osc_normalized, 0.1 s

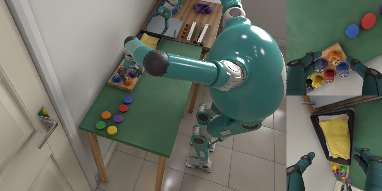R 533 -271 137, 40 32 -86, -92 14 -38, 100, tips 0 -59 146, 12 58 147, -12 57 147. L 535 167 100, 7 -5 -100, 61 79 0, 61, tips 0 40 145, 12 -39 147, -12 -39 147. Base. Camera 181 1010 1009, 21 -62 -76, -94 -33 1

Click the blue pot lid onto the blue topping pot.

[0.000, 0.000, 0.000, 0.000, 0.000, 0.000, -0.58, 0.000, 0.000, 0.000, 0.000, 0.000, 0.000, 0.000, 0.000, 0.000, -0.015, 0.093, -0.002, 0.012, 0.017, -0.031, 0.02, 0.000, 0.000, 0.000, 0.000, 0.000, 0.000, 0.000, 0.000, 0.000, 0.000, 0.000, 0.000]
